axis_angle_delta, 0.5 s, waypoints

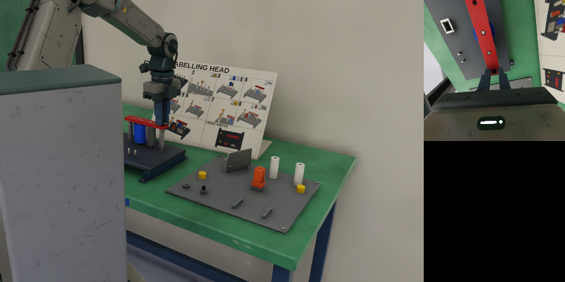R 389 -475 129, 0 0 -100, 21 -98 0, 18. Base. Camera -563 118 497, 72 -60 -36, -62 -78 5

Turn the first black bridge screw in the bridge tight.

position: 0.0 0.0 0.0; rotation: 0.01 0.00 1.00 66.4
base: 0.0 0.0 0.0
